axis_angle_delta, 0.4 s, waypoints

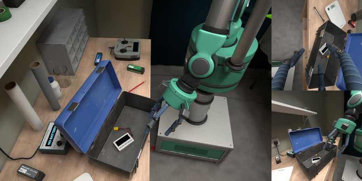R 291 584 145, 39 28 -88, 49 74 46, 92. Camera 285 994 798, 13 -66 -74, -98 -19 0

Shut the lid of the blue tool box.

position: -2.4 1.9 -5.8; rotation: -0.26 0.86 -0.43 5.6
